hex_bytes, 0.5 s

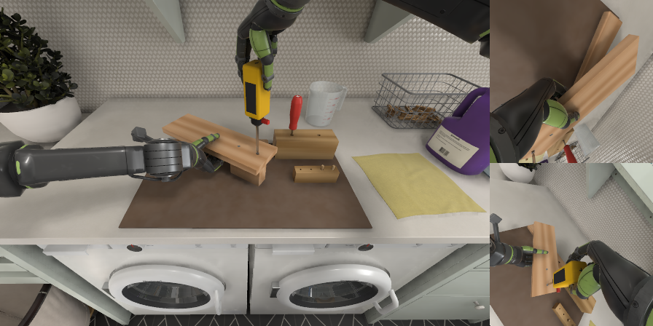R 15 145 408, -2 100 2, -41 -3 91, 32, tips -3 20 122, 23 64 124, 9 71 125, -11 44 56, -22 42 50. L -86 345 486, 50 -2 86, 17 -98 -12, 12, tips 15 -32 125, 21 -60 125, 4 -58 124, -12 -55 120, -27 -56 109. Base. Head 0 41. Camera 438, 0 66 75, 100 0 0

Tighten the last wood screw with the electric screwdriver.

7D881C86B8078297FAD3A8008008008008008008008008008008008008008008008038007FB800800800FFF800800800800800800800800800800800800800800800800800800800800
